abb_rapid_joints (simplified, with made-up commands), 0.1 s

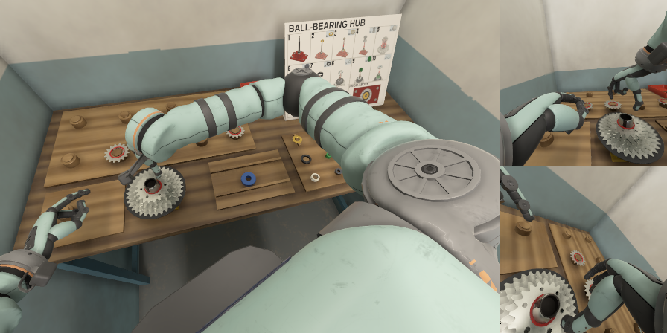R joints 67 38 -69 112 64 -94 106, 464 -24 115, -1 5 -100, 98 20 0, 46, tips 12 -1 102, 12 79 102, 5 36 62. L joints 0 25 -13 137 50 -70 66, 388 111 137, 17 -69 -71, -98 -5 -19, 0, tips 27 -66 80, 24 -92 102, 4 -34 54. Torso joints 282. Base. Camera 93 -42 578, 41 -34 -84, -58 -81 5
T_ROB_R: MoveAbsJ [67.1,38.2,-68.9,112.3,63.9,-94.4,105.6], v10, fine, tool0;
T_ROB_R: g_MoveTo 46.0;
T_ROB_R: Set_thumb [12.2,-0.8,101.7];
T_ROB_R: Set_index [12.5,79.3,102.3];
T_ROB_R: Set_middle [5.2,36.5,62.4];
T_ROB_L: MoveAbsJ [0.4,24.6,-13.2,136.6,50.5,-70.4,65.8], v10, fine, tool0;
T_ROB_L: g_MoveTo 0.0;
T_ROB_L: Set_thumb [27.4,-65.6,79.7];
T_ROB_L: Set_index [23.8,-91.8,102.3];
T_ROB_L: Set_middle [4.5,-34.1,53.9];
Set_torso [282.2];
Set_base [0.0,0.0,0.0];

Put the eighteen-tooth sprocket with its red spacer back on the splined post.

T_ROB_R: MoveAbsJ [68.1,38.9,-69.0,104.2,63.1,-88.7,98.1], v400, fine, tool0;
T_ROB_R: g_MoveTo 45.2;
T_ROB_R: Set_thumb [12.8,-0.1,100.7];
T_ROB_R: Set_index [12.4,79.0,102.3];
T_ROB_R: Set_middle [5.2,36.2,62.0];
T_ROB_L: MoveAbsJ [0.3,24.5,-13.3,136.5,50.4,-70.3,65.6], v10, fine, tool0;
T_ROB_L: Set_thumb [27.4,-65.7,79.7];
T_ROB_L: Set_index [24.2,-91.3,102.5];
T_ROB_L: Set_middle [4.4,-34.1,53.8];
Set_base [-0.1,0.0,0.0];
